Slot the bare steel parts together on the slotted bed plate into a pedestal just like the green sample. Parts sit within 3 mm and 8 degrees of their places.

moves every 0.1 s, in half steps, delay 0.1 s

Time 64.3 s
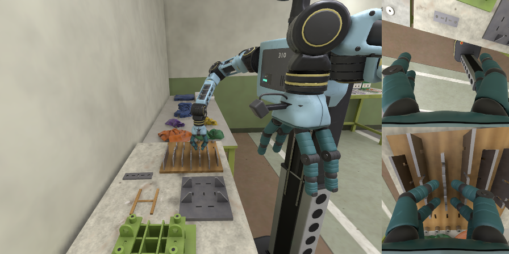C520 R509623498500600500400500504019t519482631i519517631m481517631r481483631e542521549 L546547326500600500477500597112t519566631i519434631m481434631r481566631e620503310

R502560506
R502538502500498502500
hold
hold
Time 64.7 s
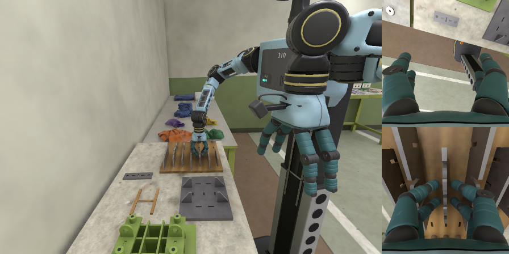C520 R509632499500600500400500501019t519482631i519517631m481517631r481483631e540526546 L545547326500600500477500597112t519566631i519434631m481434631r481566631e620503310

hold
hold
hold
hold
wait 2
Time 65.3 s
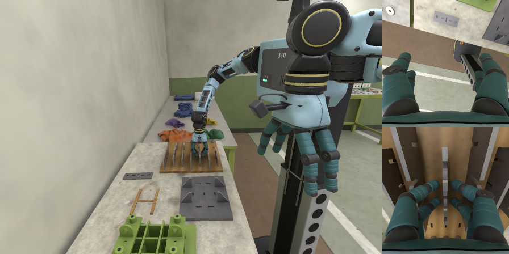C520 R509633499500600500400500501019t519482631i519517631m481517631r481483631e540526546 L545547326500600500477500597112t519566631i519434631m481434631r481566631e620503310

R502500500
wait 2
Rt500505500i500495500m500495500r500505500
hold
Rt500506500i500495500m500495500r500505500
Rt500506500i500495500m500495500r500505500
Rt500506500i500495500m500495500r500505500
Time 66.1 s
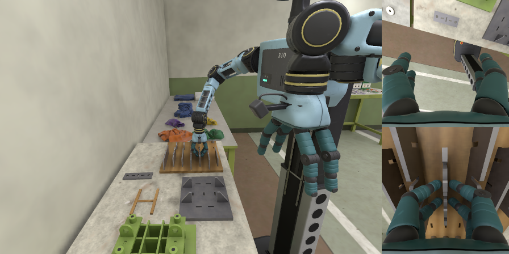C520 R509633499500600500400500501010t519487631i519513631m481513631r481487631e540526546 L545547326500600500477500597112t519566631i519434631m481434631r481566631e620503310

Rt500506500i500495500m500495500r500505500
Rt500500499i500495500m500499500r500505500
Rt500509496i500488495m500488495r500511495
R500500500t500519490i500473484m500473484r500525485
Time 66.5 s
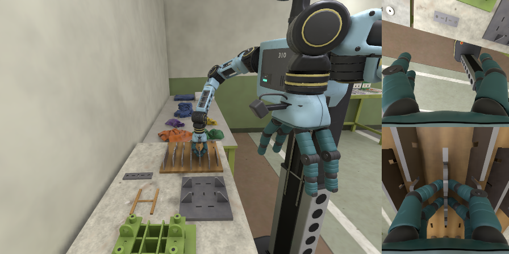C520 R509633499500600500400500501003t519490632i519510632m481510632r481491632e540526546 L545547326500600500477500597112t519566631i519434631m481434631r481566631e620503310

Rt500527483i500463471m500462472r500537472
Rt500526483i500462471m500463471r500536472
R502498500i500463471
R502490500
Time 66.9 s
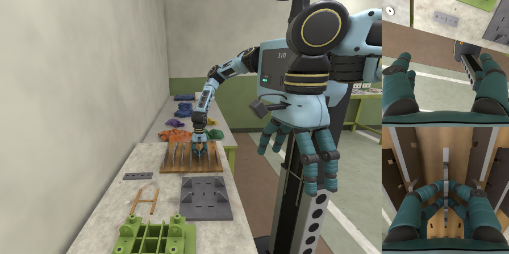C520 R509633499500600500400500501000t519493630i519508631m481508631r481493631e540526546 L545547326500600500477500597112t519566631i519434631m481434631r481566631e620503310

R502474500
R502450498500502500500
R502424492500504500500
R503404478500512500500
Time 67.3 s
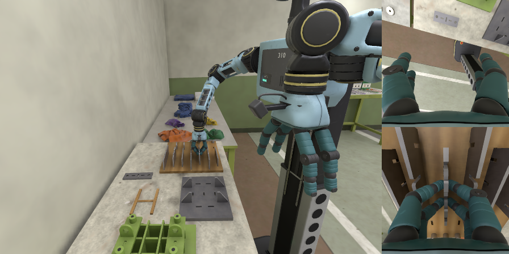C520 R509629499500600500400500501000t519493630i519508631m481508631r481493631e541525547 L545547326500600500477500597112t519566631i519434631m481434631r481566631e620503310

R503402450500524500500
R504412424500536500500
R503432406500544500500e461508471
R505452396500548500500
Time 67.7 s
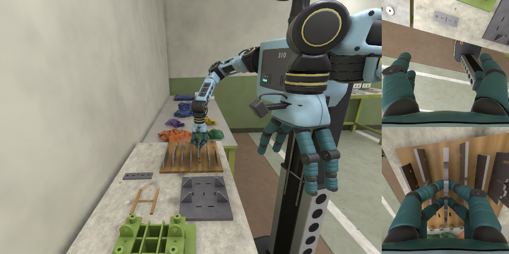C520 R509614491500600500401500515000t519493630i519508631m481508631r481493631e542521549 L546547326500600500477500597112t519566631i519434631m481434631r481566631e620503310

R503468394500550500500
R505478394500552502500
R505484394500552502500
R507490394500550502500
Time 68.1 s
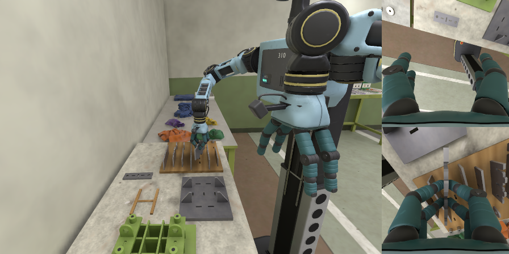C520 R509610474500600501409499541000t519493630i519508631m481508631r481493631e533525542 L545547326500600500477500597112t519566631i519434631m481434631r481566631e620503310

R505492394500550500500
R505492394498550500500
R505492394498552502500
R505492394498552502500
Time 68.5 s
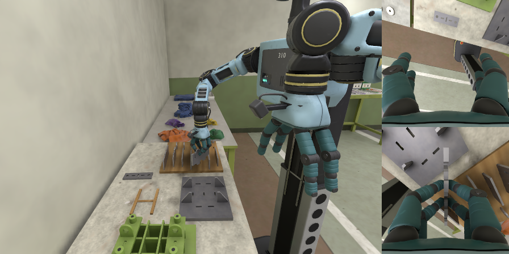C520 R509609457500600501424499565000t519493630i519508631m481508631r481493631e526532530 L545547326500600500477500597112t519566631i519434631m481434631r481566631e620503310

R505492396500550502500
R505492396500550502500t500524485i500463470
R507492396500550502500
R507494396500550502500
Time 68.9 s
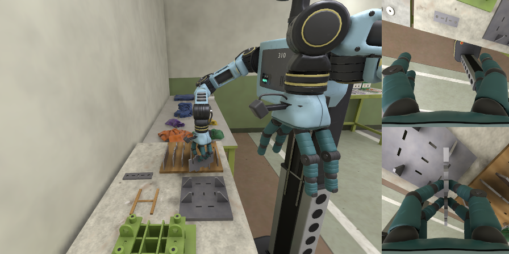C520 R509608440499600502445498583000t519493630i519508631m481508631r481493631e521538515 L545547326500600500477500597112t519566631i519434631m481434631r481566631e620503310

R505496396500552500500
R505500396500550500500
R505508396498550502500
R505520398498550502500
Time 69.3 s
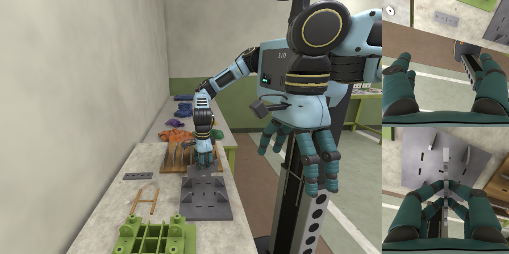C520 R510609423500600503470498595000t519493630i519508631m481508631r481493631e519542499 L545547326500600500477500597112t519566631i519434631m481434631r481566631e620503310

R505540402498548502500
R506558414500542502500
R504570440500530502500
R503572466498518502500
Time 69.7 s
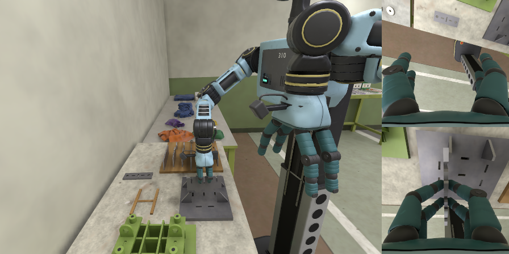C520 R510616407501600503495497600000t519493630i519508631m481508631r481493631e522546482 L545547326500600500477500597112t519566631i519434631m481434631r481566631e620503310

R502564488
R500548498
R500528504
R502512504
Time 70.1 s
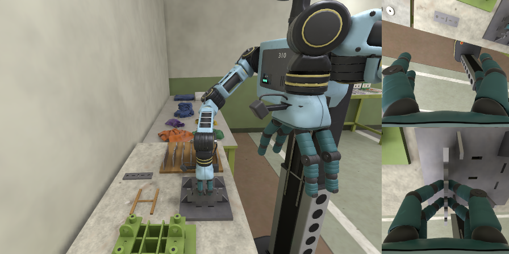C520 R510626404501600503501497600000t519493630i519508631m481508631r481493631e526549475 L545547326500600500477500597112t519566631i519434631m481434631r481566631e620503310

hold
hold
hold
hold
hold
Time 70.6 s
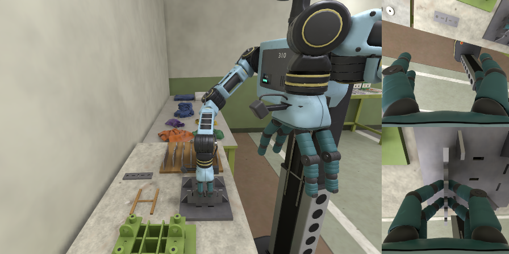C520 R510627404500600502501498600000t519493630i519508631m481508631r481493631e527549475 L545547326500600500477500597112t519566631i519434631m481434631r481566631e620503310

hold
R502496504
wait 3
R502496504
R502498506502500500500
R502502506
R502506504
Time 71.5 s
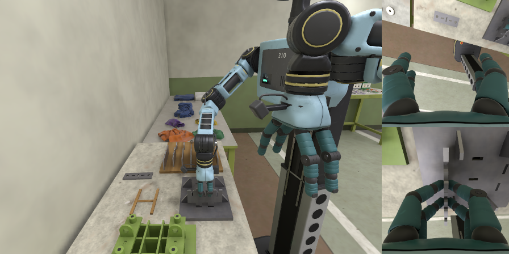C520 R510627405500600503501497600000t519493630i519508631m481508631r481493631e527549475 L545547326500600500477500597112t519566631i519434631m481434631r481566631e620503310

R502508504
R502510504t500524486i500462469r500536472
R502510504
R502512502
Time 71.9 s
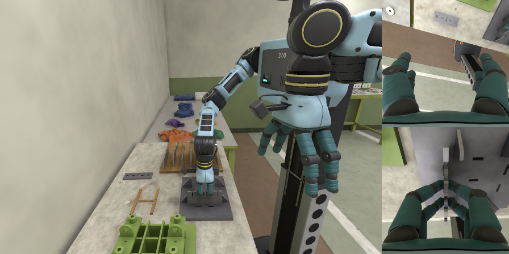C520 R510629405500600503501497600000t519493630i519508631m481508631r481493631e527549474 L545547326500600500477500597112t519566631i519434631m481434631r481566631e620503310

R502512502
R502512502
R502496502
R502496504
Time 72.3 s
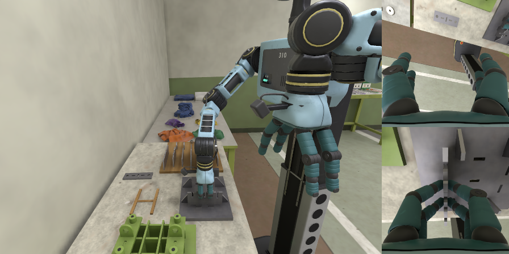C520 R510630405500600503501497600000t519493630i519508631m481508630r481493631e528550473 L546547326500600500477500597112t519566631i519434631m481434631r481566631e620503310

hold
hold
hold
hold
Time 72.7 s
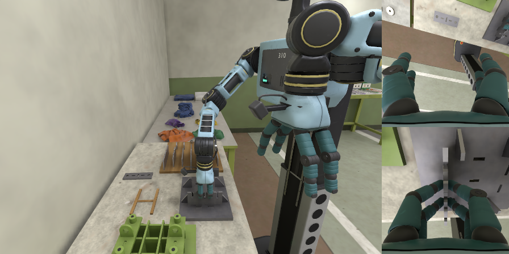C520 R510630405500600503501497600000t519493630i519508631m481508631r481493631e527550474 L545547326500600500477500597112t519566631i519434631m481434631r481566631e620503310

hold
R500494502
R500492502
R500492502498500500500
R502494504496498500500
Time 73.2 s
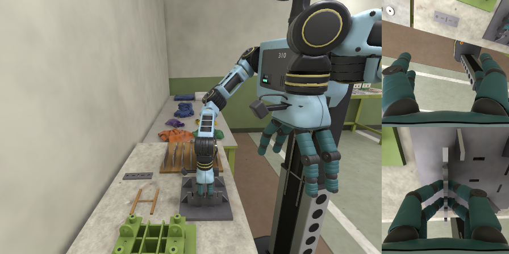C520 R510629405500600503501497600000t519493631i519508631m481508631r481493631e527550474 L545547326500600500477500597112t519566631i519434631m481434631r481566631e620503310

R502498504
R502504504
R502508502498500500500
R502510502
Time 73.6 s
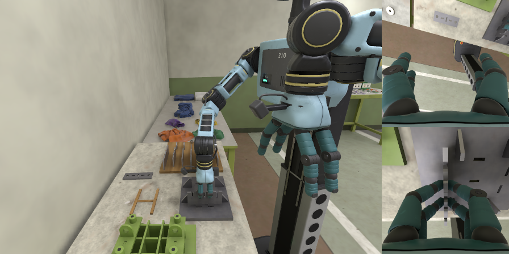C520 R510630405500600502500498600000t519493631i519508631m481508631r481493631e527550475 L545547326500600500477500597112t519566631i519434631m481434631r481566631e620503310

R502512502
R502514502
R502510502
R502508502
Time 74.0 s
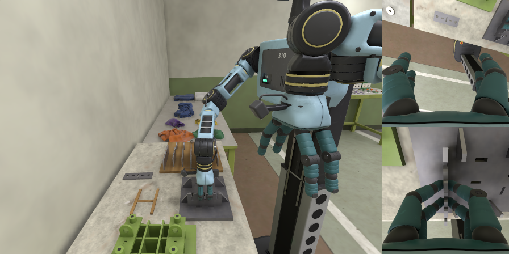C520 R510632405501600501500499600000t519493631i519508631m481508631r481493631e528550474 L545547326500600500477500597112t519566631i519434631m481434631r481566631e620503310

hold
hold
hold
hold
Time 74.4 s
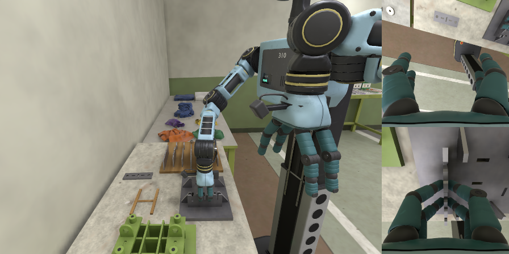C520 R510633405500600501500499600000t519493631i519508631m481508631r481493631e528551474 L546547326500600500477500597112t519566631i519434631m481434631r481566631e620503310

R502502504t500517491i500471480m500472482r500527482
Rt500505498i500491496m500491496r500509496
Rt500499500i500501500m500501500r500499500
Rt500497500i500503500m500503500r500497500
Rt500495500i500505500m500505500r500495500
Rt500491500i500508500m500509500r500492500
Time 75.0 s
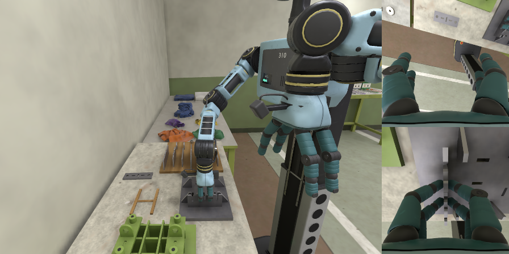C520 R510633405500600501500499600003t519490631i519510631m481510631r481490631e528551474 L546547326500600500477500597112t519566631i519434631m481434631r481566631e620503310

R502498502m500507500
Rt500496500i500504500m500504500
Rr500498500
hold
